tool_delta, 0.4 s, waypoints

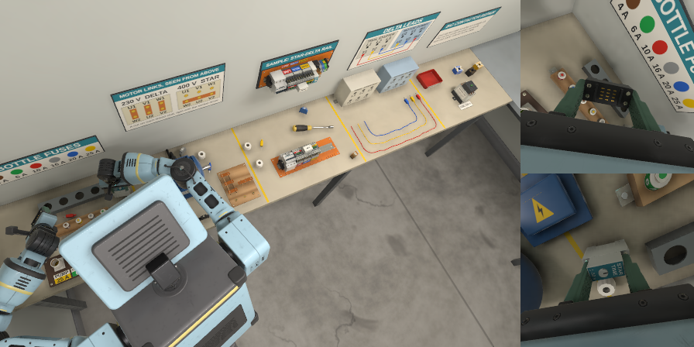R -408 1497 547, 0 100 1, -98 0 -21, 44. L -611 1307 351, -45 69 57, 44 -38 81, 63. Base. Camera 1560, 13 91 40, 99 -14 0

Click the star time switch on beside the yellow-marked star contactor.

R495476377466469513489 L500500500500500500491 B500500500
